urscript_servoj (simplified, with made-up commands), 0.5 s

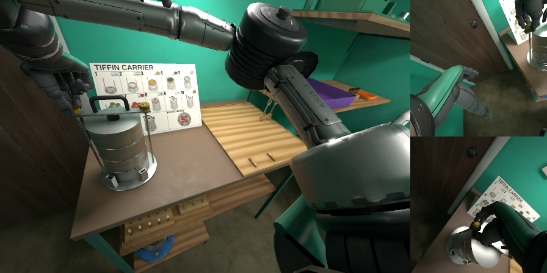R joints 126 18 -95 87 77 -86 79, 576 13 247, -1 0 -100, 99 -16 -1, 20, tips 15 30 124, 24 65 125, 6 66 125, -9 40 66, -21 39 59. L joints 81 62 -32 125 73 -106 47, 458 244 282, 0 0 -100, -100 0 0, 96, tips 15 12 123, 21 -106 124, 4 -106 125, -13 -107 122, -28 -104 102. Torso joints 184. Base. Head -35 29. Camera 163 -52 440, 60 -50 -62, -56 -82 12
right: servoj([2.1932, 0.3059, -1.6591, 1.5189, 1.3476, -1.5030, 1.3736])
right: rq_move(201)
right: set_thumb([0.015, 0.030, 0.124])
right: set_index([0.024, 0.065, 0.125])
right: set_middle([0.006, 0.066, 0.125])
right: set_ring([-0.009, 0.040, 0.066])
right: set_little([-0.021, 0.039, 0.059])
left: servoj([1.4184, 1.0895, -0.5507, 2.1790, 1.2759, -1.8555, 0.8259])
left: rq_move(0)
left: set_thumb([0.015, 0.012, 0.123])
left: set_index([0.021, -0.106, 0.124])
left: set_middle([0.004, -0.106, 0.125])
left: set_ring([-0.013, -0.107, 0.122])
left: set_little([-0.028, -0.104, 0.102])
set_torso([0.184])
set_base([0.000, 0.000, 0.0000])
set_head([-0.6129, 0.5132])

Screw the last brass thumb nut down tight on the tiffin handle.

right: rq_move(247)
right: set_thumb([0.017, 0.056, 0.114])
right: set_index([0.022, 0.050, 0.121])
right: set_middle([0.006, 0.052, 0.119])
right: set_ring([-0.010, 0.040, 0.060])
right: set_little([-0.020, 0.040, 0.054])
set_base([0.000, 0.000, -0.0004])
set_head([-0.6108, 0.5128])
